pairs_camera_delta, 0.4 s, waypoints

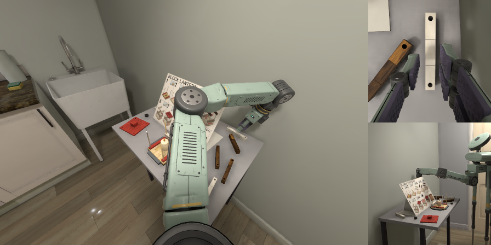R 302 26 675, -23 57 79, 75 -41 51, 25. Base. Head 9 39. Camera 1339, 0 -77 -63

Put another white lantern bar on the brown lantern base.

position x=-9 y=+24 z=+33 rotation rx=+0.3 ry=+0.3 rz=+0.3
